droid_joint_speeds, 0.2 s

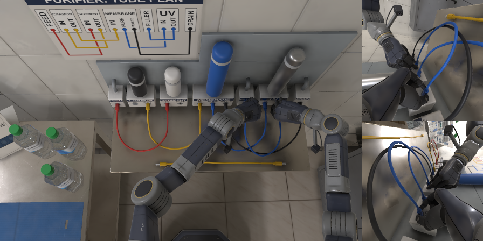R joints 36 50 -41 51 77 -63 -121, 683 -255 102, 68 0 -73, 0 100 0, 6, tips 17 33 125, 17 62 126, 7 45 62, -10 43 56, -22 42 51. L joints -8 60 -57 40 58 -32 -70, 682 -132 102, 67 0 -74, 0 100 0, 6, tips 14 -33 125, 17 -62 127, 6 -45 63, -10 -43 56, -22 -42 51. Torso joints 698. Base. Camera 252 106 1212, 32 0 -95, 0 -100 0

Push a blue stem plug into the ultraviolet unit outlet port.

[0.11, -0.06, -0.04, 0.29, -0.11, -0.06, 0.24, 0.88, -0.007, -0.013, -0.005, -0.005, 0.004, -0.005, 0.000, -0.004, 0.029, 0.001, -0.006, 0.017, -0.003, -0.001, 0.012, 0.17, -0.05, -0.07, 0.38, -0.37, -0.16, 0.47, 0.87, 0.003, 0.014, 0.000, -0.005, -0.008, -0.005, 0.000, 0.001, 0.017, 0.001, 0.006, 0.016, -0.002, 0.005, 0.015, 0.000, -0.002, 0.000, 0.00]
